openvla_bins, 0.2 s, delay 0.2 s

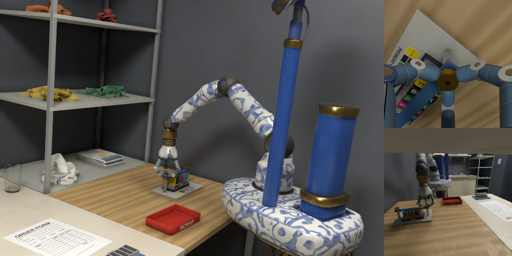R -121 223 1910, -10 98 18, -92 -16 35, 21, tips 0 -18 132, 15 10 132, -16 9 132. Base. Camera 687, 10 -98 -19

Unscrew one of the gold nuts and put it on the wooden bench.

128 128 128 139 40 111 10 128 128 128 128 127 129 128 128 128 128 128 128
